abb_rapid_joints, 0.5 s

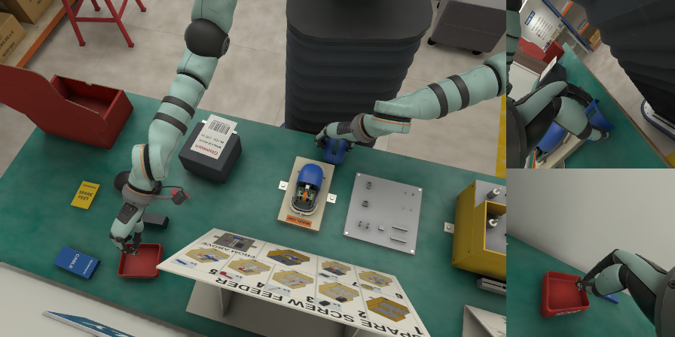R joints 27 17 19 51 -2 -30 36, 588 -462 73, 34 -7 -94, 79 -52 32, 0, tips 13 32 105, 13 48 105, 5 37 55. L joints 34 24 -72 89 80 -55 -29, 279 -21 29, 0 1 -100, 20 98 1, 49, tips 13 -5 105, 18 -67 105, 3 -67 105. Torso joints 402. Base. Camera 760 -132 821, -45 -10 -89, -10 99 -7
T_ROB_R: MoveAbsJ [27.1,16.6,18.7,50.6,-1.7,-29.8,36.4], vmax, fine, tool0;
T_ROB_R: g_MoveTo 0.0;
T_ROB_R: Set_thumb [12.8,32.4,104.5];
T_ROB_R: Set_index [13.5,47.7,105.3];
T_ROB_R: Set_middle [5.4,36.8,54.9];
T_ROB_L: MoveAbsJ [34.5,24.4,-72.5,88.6,79.8,-54.8,-29.3], vmax, fine, tool0;
T_ROB_L: g_MoveTo 49.3;
T_ROB_L: Set_thumb [12.5,-5.1,104.7];
T_ROB_L: Set_index [17.7,-66.9,105.1];
T_ROB_L: Set_middle [3.2,-67.1,104.8];
Set_torso [401.9];
Set_base [0.0,0.0,0.0];

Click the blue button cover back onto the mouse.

T_ROB_R: Set_thumb [13.6,38.8,102.6];
T_ROB_R: Set_index [14.5,41.4,103.3];
T_ROB_R: Set_middle [5.4,36.8,54.7];
T_ROB_L: MoveAbsJ [45.6,18.7,-68.9,79.2,91.8,-61.0,-30.7], vmax, fine, tool0;
T_ROB_L: g_MoveTo 34.4;
T_ROB_L: Set_thumb [13.4,-16.8,104.5];
T_ROB_L: Set_index [17.6,-59.1,104.3];
T_ROB_L: Set_middle [3.2,-63.6,104.1];
